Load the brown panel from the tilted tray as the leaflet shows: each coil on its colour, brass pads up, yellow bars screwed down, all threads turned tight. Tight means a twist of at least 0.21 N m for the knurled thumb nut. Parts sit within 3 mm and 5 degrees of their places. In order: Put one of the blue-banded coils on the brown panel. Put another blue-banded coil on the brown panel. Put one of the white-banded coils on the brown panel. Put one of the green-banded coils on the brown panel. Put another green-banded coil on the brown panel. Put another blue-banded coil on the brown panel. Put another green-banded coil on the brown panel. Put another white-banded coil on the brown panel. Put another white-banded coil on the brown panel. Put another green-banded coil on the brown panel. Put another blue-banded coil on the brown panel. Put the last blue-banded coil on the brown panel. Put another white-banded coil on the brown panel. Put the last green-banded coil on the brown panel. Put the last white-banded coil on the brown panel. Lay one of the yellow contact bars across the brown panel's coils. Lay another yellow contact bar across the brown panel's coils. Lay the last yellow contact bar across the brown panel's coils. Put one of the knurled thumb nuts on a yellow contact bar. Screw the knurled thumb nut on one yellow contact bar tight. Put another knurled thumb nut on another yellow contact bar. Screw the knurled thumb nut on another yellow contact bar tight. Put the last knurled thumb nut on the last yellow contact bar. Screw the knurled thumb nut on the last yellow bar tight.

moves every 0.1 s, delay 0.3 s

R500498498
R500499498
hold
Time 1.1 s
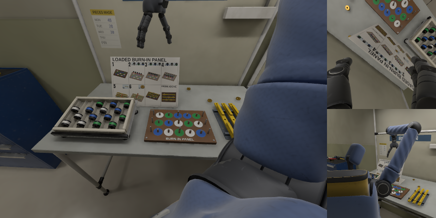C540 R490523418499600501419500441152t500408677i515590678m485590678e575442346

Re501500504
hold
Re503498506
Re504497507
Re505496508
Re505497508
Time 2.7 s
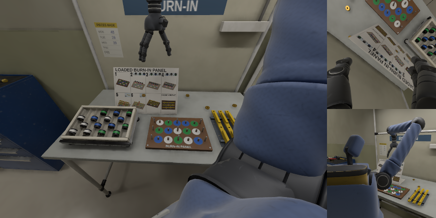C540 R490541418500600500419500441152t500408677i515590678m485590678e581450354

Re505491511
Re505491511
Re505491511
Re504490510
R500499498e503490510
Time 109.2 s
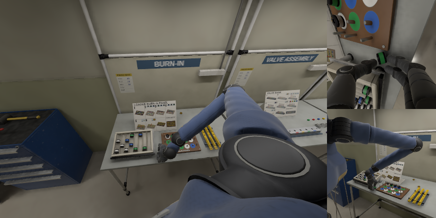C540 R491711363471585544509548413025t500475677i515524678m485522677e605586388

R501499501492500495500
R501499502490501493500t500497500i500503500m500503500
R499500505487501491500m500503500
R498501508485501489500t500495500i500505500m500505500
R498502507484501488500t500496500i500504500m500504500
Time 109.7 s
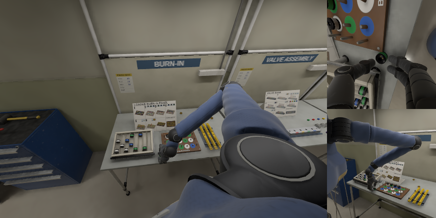C540 R493711361476591535512538408032t500472677i515527678m485527678e597581394

R498503506484500488500
R498504505484500488500
R499503503487500491500e480493507
R499500501493501495500
hold
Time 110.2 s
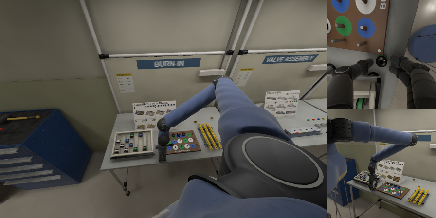C540 R493714364493599509516510402043t500466677i515532678m485532678e584575399

hold
hold
R500500499t500509500i500491500m500492500
R500501500t500512500i500487500m500488500
Rt500511500m500489500
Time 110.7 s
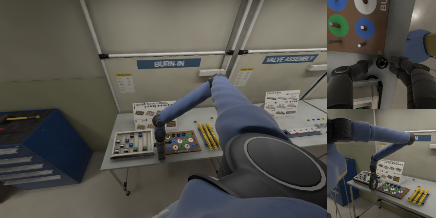C540 R493714365500600500516500401044t500466677i515532678m485532678e580574400

Rt500504499i500497499m500497499
Rt500505498i500496498m500498499
Rt500508496i500494497m500496498
Rt500506498i500494498m500497499
Rt500506498i500493498m500496499
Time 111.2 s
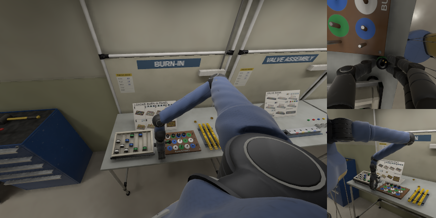C540 R493715365500600500516500401026t500475677i515524679m485523678e580574400

R500497498
R500489499
R501478500
R504467502
R509461506
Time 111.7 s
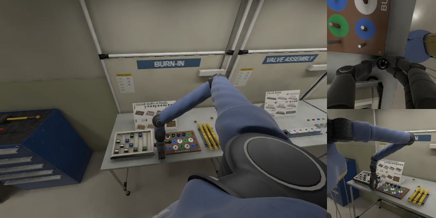C540 R493714365500600500516500401024t500476676i515524678m485523678e581574400

R520463514e535475491
R531470521t500508498i500492498m500495499
R537482527500501500500i500491497m500494498
R541492529t500509497
R542499530t500507498i500492498m500495499
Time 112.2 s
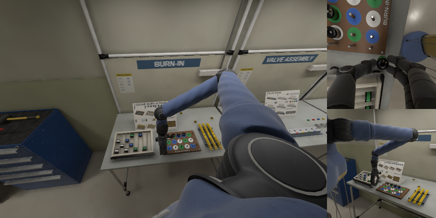C540 R500697370499600500516500401024t500476676i515524678m485523678e596563396

R542501531500501499500t500506498i500493498m500497499e541495477
R542501530e538494477
R541500530e538496476
R542500530e534498476
R542501530501501500500e530499477
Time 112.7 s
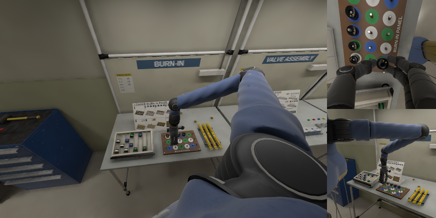C540 R521695387500600499515499401024t500476676i515523678m485522678e620559384

R542501530
R542501530
R541502529
R538504527500501500500
R528508519
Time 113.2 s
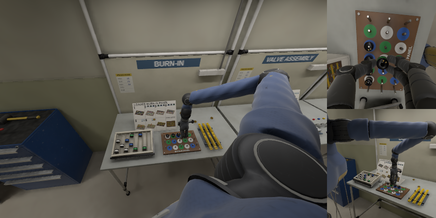C540 R544696404499600500514500401024t500476676i515523678m485522677e636559372

R516510511
R507508504t500507498m500496499
R502504500501500499500
R500501498t500506498
R499501498
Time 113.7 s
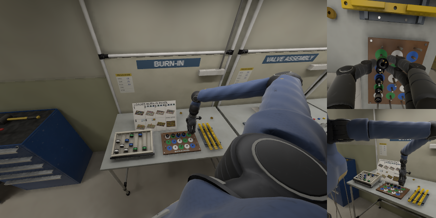C540 R558701416499600499513499401024t500476676i515523678m485522677e639559368

hold
hold
R500499499
hold
hold
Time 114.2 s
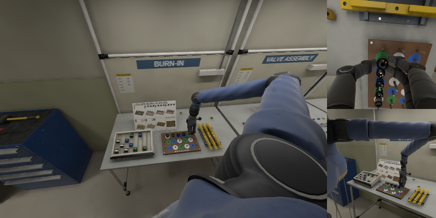C540 R559702416500600500513500401024t500476676i515523678m485522677e639560368

hold
R499502499
R498506499
R499510499
R499513498
R500512498e493502506
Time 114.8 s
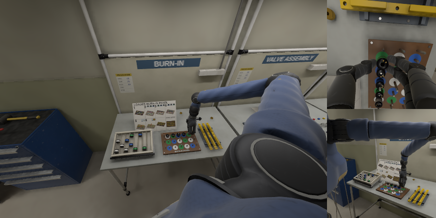C540 R559704416500600500513500401024t500476676i515523678m485522677e638560369

R500509499e495499505
R500506499t500507498
R499503499t500506498
hold
hold
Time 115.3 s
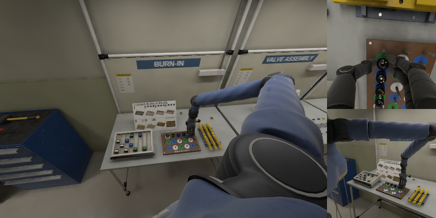C540 R558711416500600499513499401024t500476676i515524678m485522678e635561371

Rt500505498i500495498m500497499
Rt500502500i500498500m500499500
Rt500499500i500501500m500501500
R500499498t500498500i500502500m500502500
Rt500497500i500503500m500504500
Rt500497500i500503500
Ri500502500m500502500
Rt500498500m500501500
R499497499
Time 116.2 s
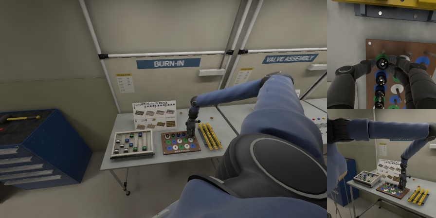C540 R558711416500600500513500401030t500473677i515526678m485525678e635561372

R499488499m500501500
R497479498
R487474494501499498500
R474474490502498496500t500503500i500497500m500497500
R460481488502497495500t500503499i500497499m500498500
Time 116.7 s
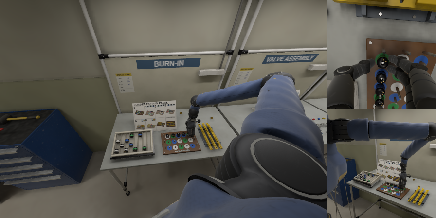C540 R558707416500600500513500401034t500471677i515528678m485527678e637560370

R452489485501497494500t500502500i500497500m500498500
R448492484501497493500t500503499i500497499m500498499e453500536
R448491483502497494500t500499500i500501500m500501500e448497535
R449491482502497494500t500503499i500498499m500498499
R450491482502497494500t500499501i500501501m500500501
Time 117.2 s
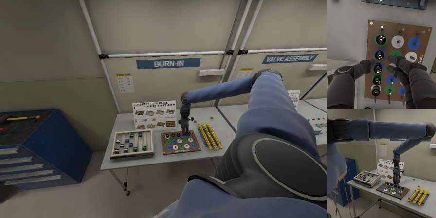C540 R538699410508600503518502402028t500474676i515524678m485525678e622559382

R450492482502497494500
R449491483502497495500t500499501e436499526
R449491483501497494500
R449491484501497494500
R449492483502497494500
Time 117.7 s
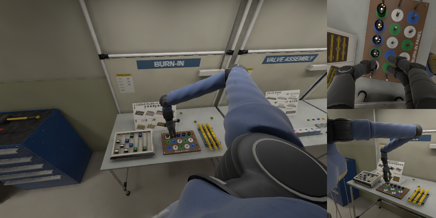C540 R511695401518598508524504403029t500474677i515525678m485525678e590559398

R449492483502497495500e431500512
R449491482502496495500e429500508
R450491482502496494500e427499504
R450492482502497494500e424492501
R449492483502497495500e423484496
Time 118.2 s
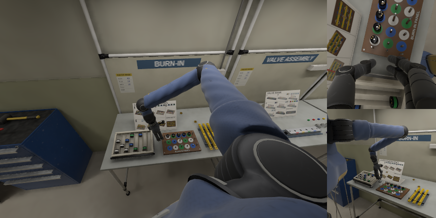C540 R485691392527595513530505405028t500474677i515525678m485525678e553558406

R449491483502497494500e422483491
R449489483502497494500e423482486
R450493482502497495500e426487481
R449491483502497495500e430486478
R451493483502497495500e432490474
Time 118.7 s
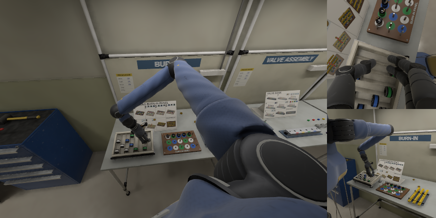C540 R458687383536591518536504407028t500474677i515525678m485525678e511551402

R454496484502497495500e437491472
R466501488502497496500e447491473
R479507491e463492479
R491507496e479492487
R498504499e488494492
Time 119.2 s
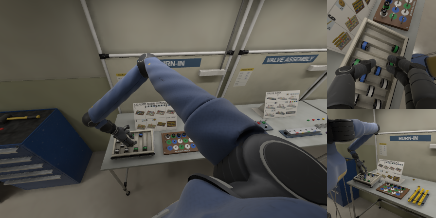C540 R435685376544587524541504409028t500474677i515525678m485525678e476544389

R500502499e493494495
R500501498e493496495
R499500498e493495495
R499500498500500500500e493495495
Re496497497
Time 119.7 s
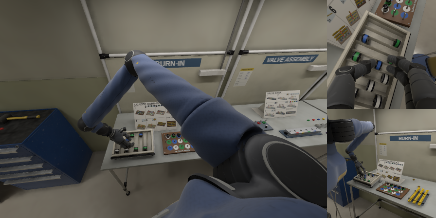C540 R433688375544587524542504409028t500474677i515525678m485525678e468540383

hold
hold
hold
R500509502
R500520505500499500500
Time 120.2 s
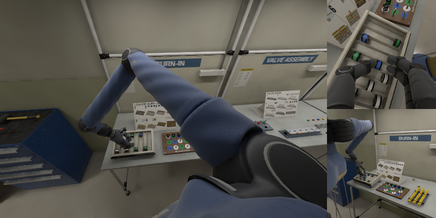C540 R433689376544587524542504409028t500474677i515525678m485525678e467538382

R500523504
R500517503t500505500i500495500m500495500
R501512501i500494500
R500506501t500506500i500494500m500495500
R500502500t500501500i500499500m500499500
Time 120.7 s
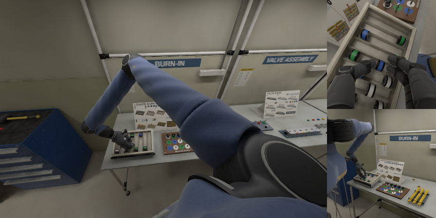C540 R433698378544587524542504410027t500475677i515524678m485524678e466545382

Rt500504499i500497499m500496499
Rt500507497i500495498m500493498
Rt500510496i500493497m500492497
Rt500508497m500492497
Rt500508497i500496499m500490497
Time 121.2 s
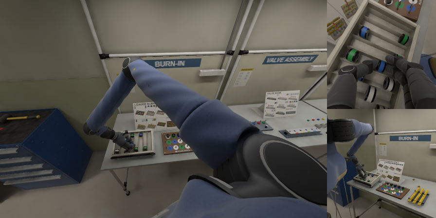C540 R433700378543587524543504410016t500480676i515518678m485520678e466546382

R500497498t500507498
R500489496
R501480494501500500500
R509472491503501502500e511478505
R520470489504502505500i500499500m500488496e521473510
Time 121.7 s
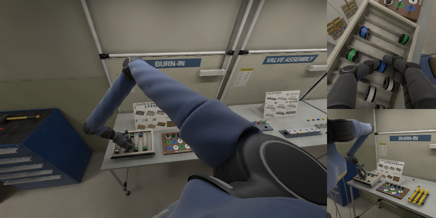C540 R433698378543587524543504410011t500483676i515512676m485521679e466545382

R535480488506502507500e529480515
R547492489507502507500e532490517
R552499489507503507500e533496517
R552499489507503508500e533498516
R551499489507503508500t500506498i500501500m500489496e532500515
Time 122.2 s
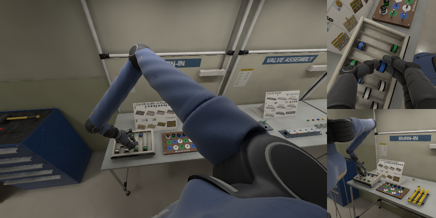C540 R447688374535588531539516410011t500483676i515511676m485521678e478534389

R551499489507503508500e528502512
R551501488507502507500e526506512
R551504488507502507500m500490497e521511510
R546515490507503508500e514524508
R539526491508503508500e507538507
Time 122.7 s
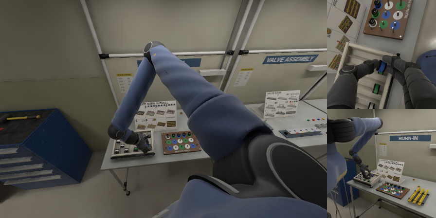C540 R474688369523588541531533411011t500482676i515511676m485520678e493534395

R525532493507502507500e504548505
R513533496506501505500
R505525498504501504500e505539502
R501515498503501503500e509527502
R500507497e508515502
